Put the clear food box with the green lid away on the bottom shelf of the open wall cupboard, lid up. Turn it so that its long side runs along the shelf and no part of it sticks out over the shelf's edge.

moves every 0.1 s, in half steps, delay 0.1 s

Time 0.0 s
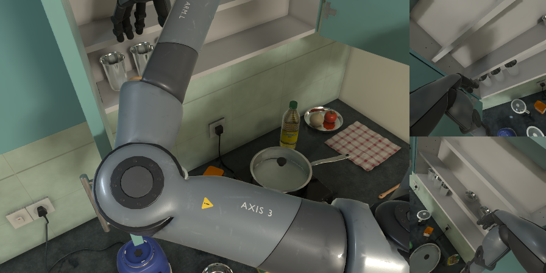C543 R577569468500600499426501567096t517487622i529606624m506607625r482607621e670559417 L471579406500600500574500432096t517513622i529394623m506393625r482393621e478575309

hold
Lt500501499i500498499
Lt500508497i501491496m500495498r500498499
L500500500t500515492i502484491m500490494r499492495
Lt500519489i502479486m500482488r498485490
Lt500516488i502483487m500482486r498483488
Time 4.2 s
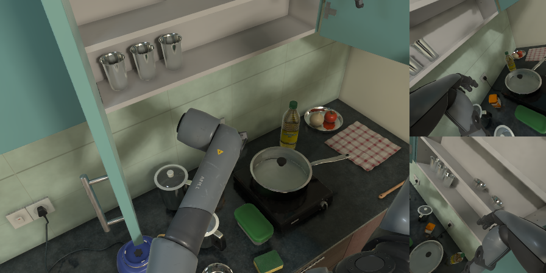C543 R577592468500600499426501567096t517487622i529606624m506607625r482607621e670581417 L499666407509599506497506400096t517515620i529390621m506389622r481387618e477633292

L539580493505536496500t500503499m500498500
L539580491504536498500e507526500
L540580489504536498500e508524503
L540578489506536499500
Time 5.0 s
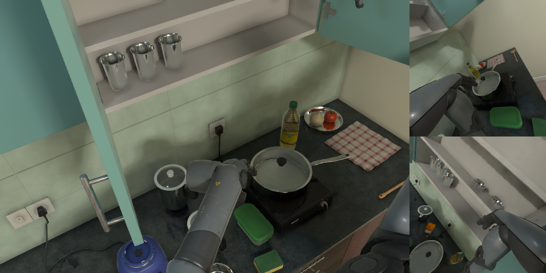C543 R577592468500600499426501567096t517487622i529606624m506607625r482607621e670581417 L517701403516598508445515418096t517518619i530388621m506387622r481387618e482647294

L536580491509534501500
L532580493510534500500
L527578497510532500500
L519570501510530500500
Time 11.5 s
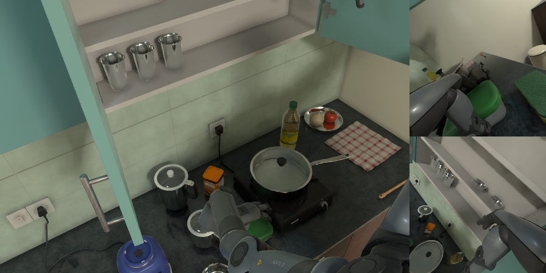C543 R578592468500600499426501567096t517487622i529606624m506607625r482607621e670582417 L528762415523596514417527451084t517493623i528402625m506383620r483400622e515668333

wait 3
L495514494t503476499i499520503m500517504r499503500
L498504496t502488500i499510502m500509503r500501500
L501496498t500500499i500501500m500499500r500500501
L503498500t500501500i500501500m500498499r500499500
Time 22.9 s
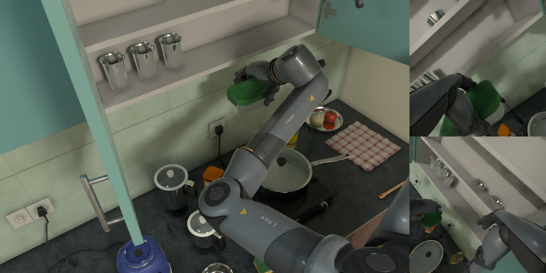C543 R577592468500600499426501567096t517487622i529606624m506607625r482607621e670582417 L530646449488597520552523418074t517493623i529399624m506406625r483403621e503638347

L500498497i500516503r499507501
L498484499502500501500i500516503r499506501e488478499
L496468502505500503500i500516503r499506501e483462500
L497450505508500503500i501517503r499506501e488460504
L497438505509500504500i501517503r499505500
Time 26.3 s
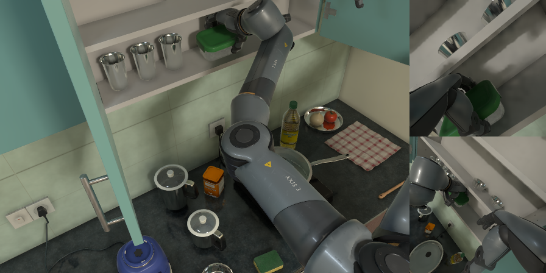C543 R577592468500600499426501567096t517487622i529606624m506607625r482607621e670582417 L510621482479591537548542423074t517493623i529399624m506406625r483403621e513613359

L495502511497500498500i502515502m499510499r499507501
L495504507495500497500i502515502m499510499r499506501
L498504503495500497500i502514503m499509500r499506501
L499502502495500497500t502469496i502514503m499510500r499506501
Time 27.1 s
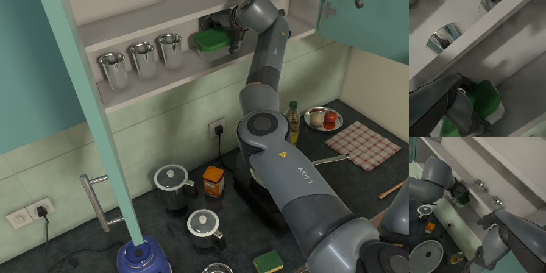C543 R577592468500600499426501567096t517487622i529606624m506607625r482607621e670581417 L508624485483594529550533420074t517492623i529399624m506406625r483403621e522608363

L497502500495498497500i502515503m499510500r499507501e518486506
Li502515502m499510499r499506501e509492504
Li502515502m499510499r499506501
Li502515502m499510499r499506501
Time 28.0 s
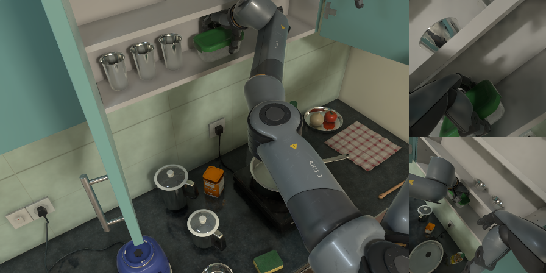C543 R577592468500600499426501567096t517487622i529606624m506607625r482607621e670581417 L508625485485596525551530419074t517492623i529399624m506405625r483403621e524605363

Li502515503m499510500r499506501e493472495
Li502515503m499510500r499506500e495470494
L501496498i502515502m499510499r499505500e497470493
Li502515502m499510499r499506501e501472496
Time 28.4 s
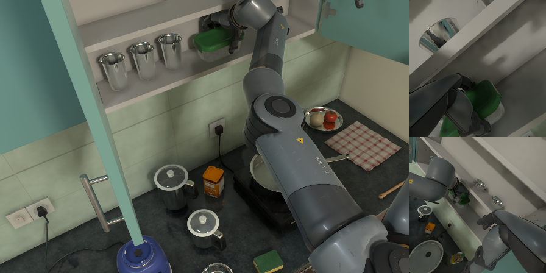C543 R577592468500600499426501567096t517487622i529606624m506607625r482607621e670582417 L508625485485595525551530419074t517492623i529399624m506405625r483403621e523599362

Li502514502m499510499r499507501e506472499
L498502503498500499500i502514503m499510500r499507501
L495506504495500497500i502513503m499510500r499506501
L499506502i503514503m499510500r499506501
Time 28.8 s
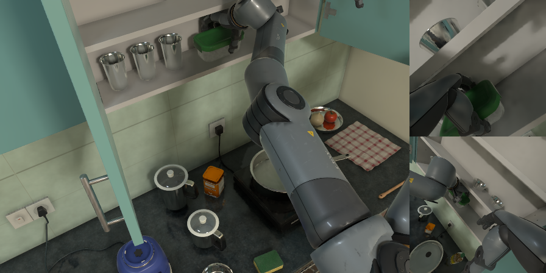C543 R577592468500600499426501567096t517487622i529606624m506607625r482607621e670581417 L508625485485596525551529419073t517492623i529400624m506406625r483403621e525596362

Li502515503m499510500r499506501
L500502500i503515503m499510500r499506501
Li503515503m499510500r498506501
Lt502477498i501511502m499508500r499505501
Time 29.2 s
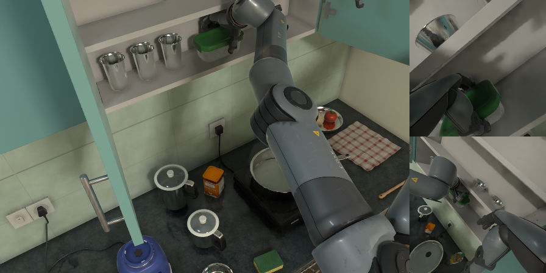C543 R577592468500600499426501567096t517487622i529606624m506607625r482607621e670581417 L508625485486596523551527418074t516492623i529399624m506405625r483402621e528597363

Lt500492500i501504501m500503500r500502500
Lt500501500i500499500m500499500r500499500
Lt500501500m500499500r500499500
Lt500501500i500499500m500498500r500498500
Lt500501500m500498500r500497500
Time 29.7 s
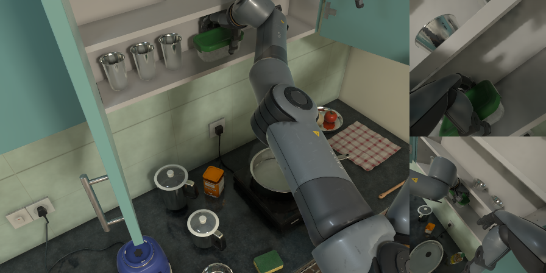C543 R577592468500600499426501567096t517487622i529606624m506607625r482607621e670581417 L508625485486596523551527418079t516495623i529396623m506404625r483401621e528598363

Lt500506500i500500501m500495500r499494500
Lt501517499i501492497m500490500r499490498
L500500500t502520497i501487493m500486497r499487495
Lt501513498i501487493m500491498r499492496
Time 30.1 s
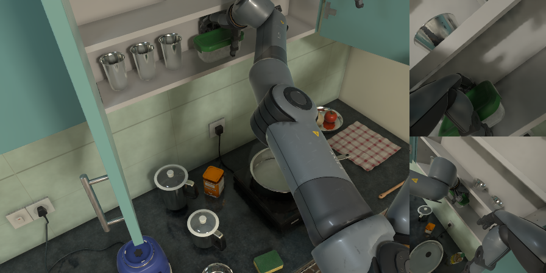C543 R577592468500600499426501567096t517487622i529606624m506607625r482607621e670581417 L508626485486596523551527418096t516507623i529391622m506395625r482392620e528598363

Lt500503499i501490494m500498499r500498499
Li500497498m500503501r500502502
Lt500497501i500501500m500504502r500504502
Li500501500r500504502
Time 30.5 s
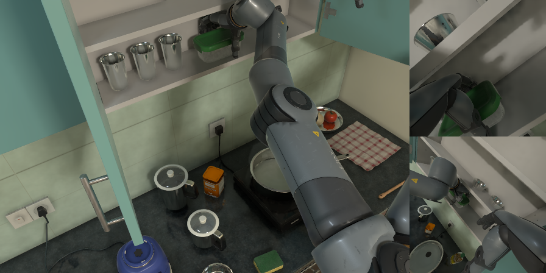C543 R577592468500600499426501567096t517487622i529606624m506607625r482607621e670581417 L508626485486596523551527419096t517514621i530386620m506391623r482388618e528598363

Li500501500r500504502
Li500503501
Li500503501
hold
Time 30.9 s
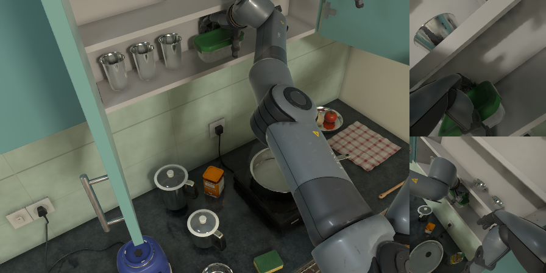C543 R577592468500600499426501567096t517487622i529606624m506607625r482607621e670581417 L508625486486596523551527419096t517513622i529394623m506393625r482393621e528598363

hold
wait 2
L500496500i500497499
L501494498502500501500i500496498
L501494498503500502500
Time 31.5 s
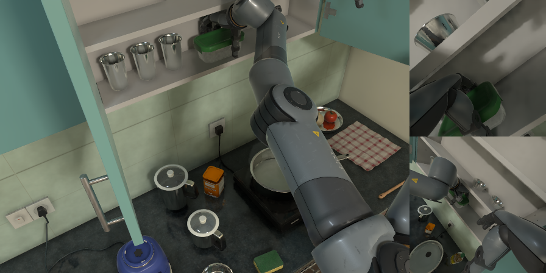C543 R577592468500600499426501567096t517487622i529606624m506607625r482607621e670581417 L508625486486596523551527419096t517513622i529395624m506393625r482393621e527597363

L500494497505500503500i500499500
hold
L500498497503502502500
L501498498505502503500
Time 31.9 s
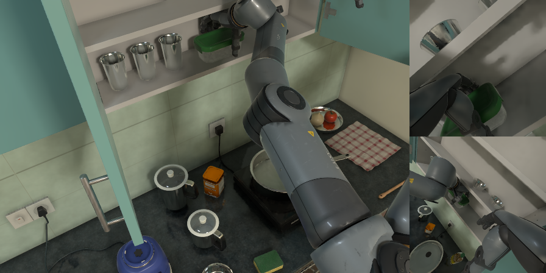C543 R577592468500600499426501567096t517487622i529606624m506607625r482607621e670581417 L508624485484595526550531419096t517512622i529394623m506393625r482393621e523596361

L500496500506500502500
hold
L500498497503500502500
L501498498505500503500
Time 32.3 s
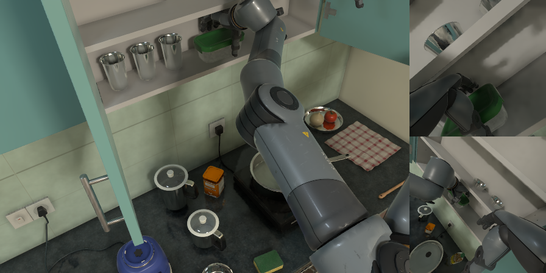C543 R577592468500600499426501567096t517487622i529606624m506607625r482607621e670581417 L508623485483594530550534420096t517512622i529393623m506393625r482393621e520595360

hold
L500498497503500502500
L502498497505500503500
L502498497
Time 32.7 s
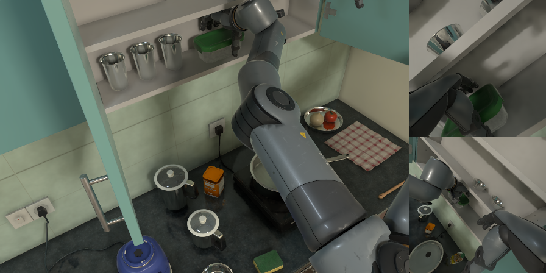C543 R577592468500600499426501567096t517487622i529606624m506607625r482607621e670581417 L508623485480592533549538421096t517512622i529393623m506393625r482393621e518594359

L500496497503500502500
L500496497506500502500
L502498497
L502498497503500502500
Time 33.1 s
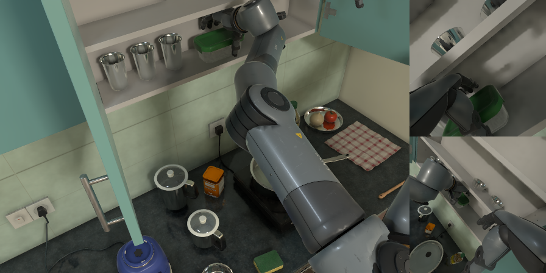C543 R577592468500600499426501567096t517487622i529606624m506607625r482607621e670581417 L508622485479591536548541423096t517512622i529393623m506393625r482393621e516593358

L503496495503500502500
L505498489503500502500
L509498484503500502500
L512498476
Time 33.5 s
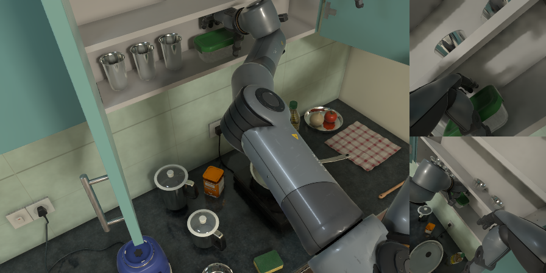C543 R577592468500600499426501567096t517487622i529606624m506607625r482607621e670581417 L509622483477590538547544424096t517512622i529393623m506393625r482393621e513592355

L517498473
L520498468502500501500
L524498463e477478474
L527500455e476476471
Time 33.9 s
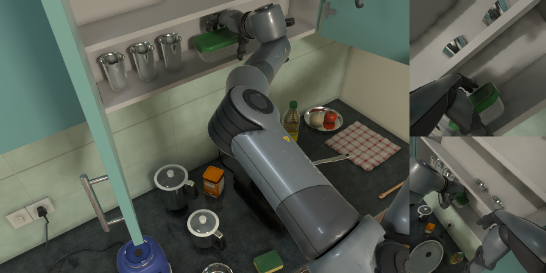C543 R577592468500600499426501567096t517487622i529606624m506607625r482607621e670581417 L512622478477589539547546425096t517512622i529393623m506393625r482393621e509590352

L530498448500500500500e475478470
L536498439e473478466
L541498431502500501500e474478464
L546498425e475478463
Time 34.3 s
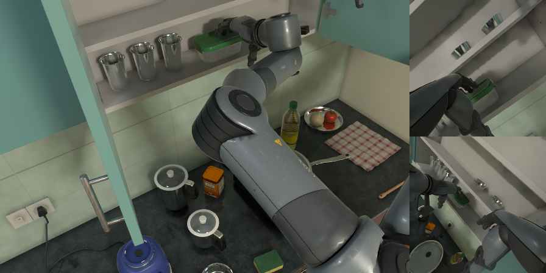C543 R577592468500600499426501567096t517487622i529606624m506607625r482607621e670582417 L520621465476588540547547425096t517512622i529393623m506393625r482393621e502583343

L548498422502500501500e478480465
L546498425e483480468
L540500433500500500500e489484475
L531500449e494486481
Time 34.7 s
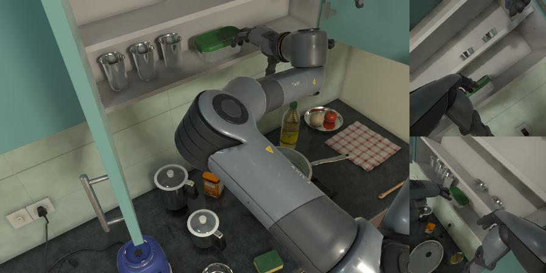C543 R577592468500600499426501567096t517487622i529606624m506607625r482607621e670581417 L530621448475587542546549426096t517512622i529393623m506393625r482393621e497579336

L523500465499500502500
L513500482
hold
hold
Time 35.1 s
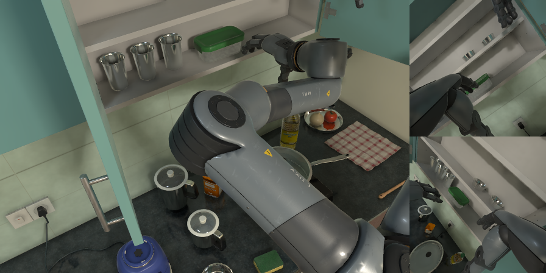C543 R577592468500600499426501567096t517487622i529606624m506607625r482607621e670581417 L534621441475587543546550426096t517512622i529393623m506393625r482393621e497578334

L491512509502500501500
L483524520503500502500
L474536533506500502500
L468542541508500503500
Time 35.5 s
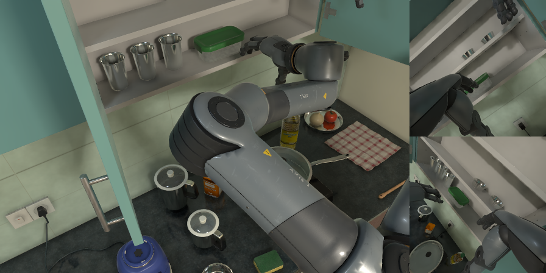C543 R578592468500600499426501567096t517487622i529606624m506607625r482607621e670581417 L532623443474586543546551427096t517512622i529393623m506393625r482393621e497580335

L465546546508500506500e502530521
L464544548508500506500e504530522
L468532546e505528521
L471520541503500502500e506524519
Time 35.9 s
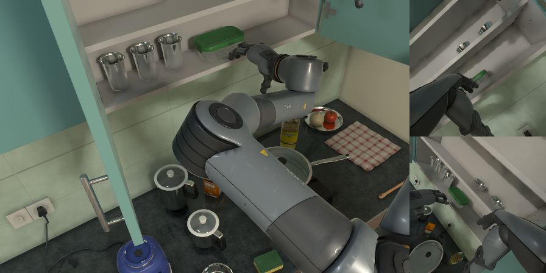C543 R577592468500600499426501567096t517487622i529606624m506607625r482607621e670582417 L524633455471583548544556430096t517512622i529393623m506393625r482393621e497588342

L476508534e505516513
L481504526503500500500e505512511
L487500518e504508508
L490500515e505504506
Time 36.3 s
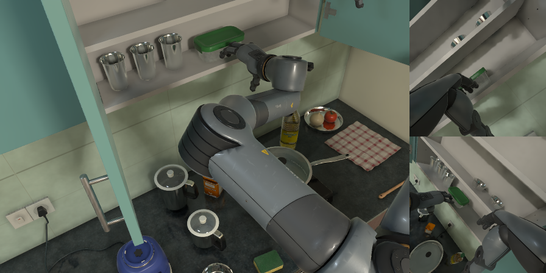C543 R577592468500600499426501567096t517487622i529606624m506607625r482607621e670581417 L519636462470582550544558431096t517512622i529393623m506393625r482393621e499591344

L492500514
L492498514
L491498513
L493500510
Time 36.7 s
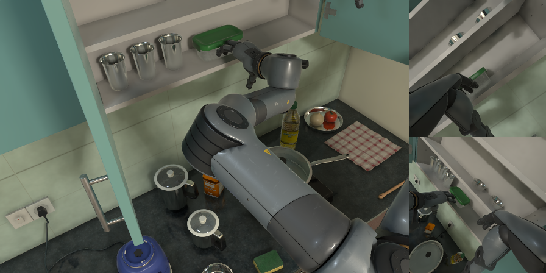C543 R577592468500600499426501567096t517487622i529606624m506607625r482607621e670582417 L517635465470582550543558431096t517512622i529393623m506393625r482393621e500592345

L503498495
L513496478
L523494460
L531494446e486480478
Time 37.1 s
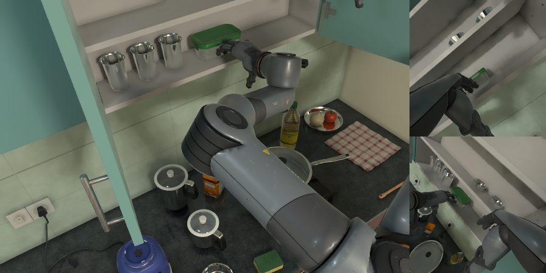C543 R577592469500600499426501567096t517487622i529606624m506607625r482607621e670582417 L518635464470582550544558431096t517512622i529393623m506393625r482393621e499592345

L539492435e487476476
L544492428e489476475
L541492431
L537492441
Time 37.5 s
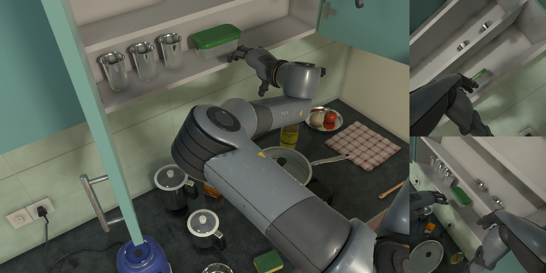C543 R577592468500600499426501567096t517487622i529606624m506607625r482607621e670582417 L527633449470581550543558431096t517512622i529393623m506393625r482393621e495587338

L530494455
L522498466e499488492
L511498481
hold
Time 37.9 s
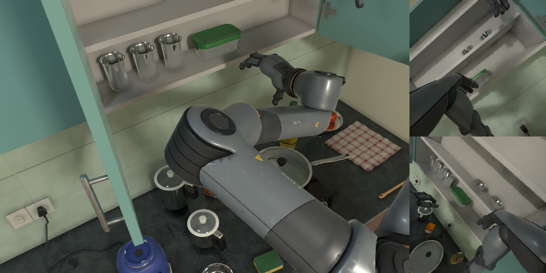C543 R577592468500600499426501567096t517487622i529606624m506607625r482607621e670581417 L533632440470581550543558431096t517512622i529393623m506393625r482393621e494585336

hold
hold
hold
hold
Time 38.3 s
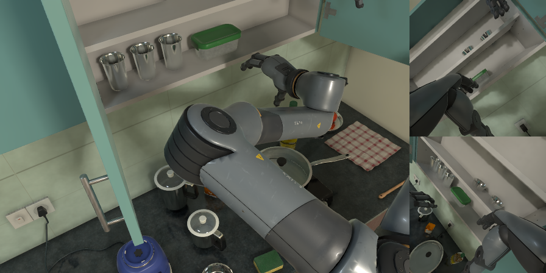C543 R577592468500600499426501567096t517487622i529606624m506607625r482607621e670581417 L533632439470581550544558431096t517512622i529393623m506393625r482393621e494585336

hold
hold
hold
hold
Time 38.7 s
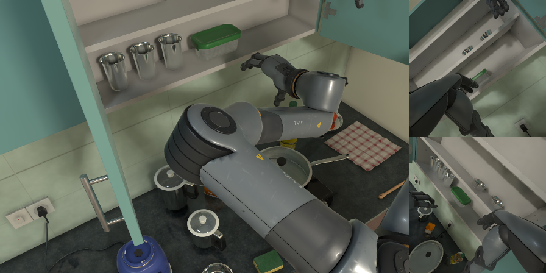C543 R577592468500600499426501567096t517487622i529606624m506607625r482607621e670581417 L533632439470581550543558431096t517512622i529393623m506393625r482393621e494585336

hold
hold
hold
hold
hold
hold
L500500500
done
